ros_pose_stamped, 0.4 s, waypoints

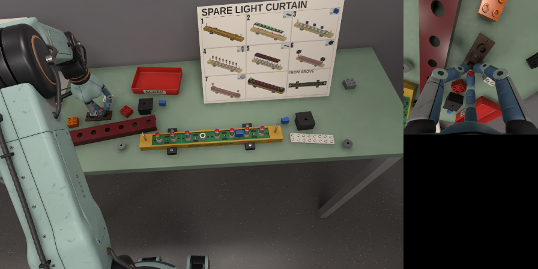R 519 174 40, 0 0 -100, 100 0 0, 12, tips 0 -13 147, 12 7 147, -12 7 147. Base. Camera -29 -196 722, 53 5 -85, -3 -100 -7
pose: {position: {x: 0.5188, y: 0.1738, z: 0.0400}, orientation: {x: -0.707, y: -0.707, z: -0.003, w: 0.000}}
gripper: {position: 0.0118}
thumb: {thumb_x: 0.0000, thumb_y: -0.0134, thumb_z: 0.1472}
index: {index_x: 0.0123, index_y: 0.0072, index_z: 0.1471}
middle: {middle_x: -0.0121, middle_y: 0.0071, middle_z: 0.1470}
base: {forward: 0.0000, left: 0.0000, turn_left: 0.000}

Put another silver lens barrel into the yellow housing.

pose: {position: {x: 0.5187, y: 0.1736, z: 0.0639}, orientation: {x: -0.707, y: -0.707, z: -0.002, w: 0.000}}
gripper: {position: 0.0000}
thumb: {thumb_x: 0.0000, thumb_y: -0.0074, thumb_z: 0.1441}
index: {index_x: 0.0047, index_y: 0.0026, index_z: 0.1432}
middle: {middle_x: -0.0045, middle_y: 0.0026, middle_z: 0.1430}
base: {forward: 0.0000, left: 0.0001, turn_left: 0.000}
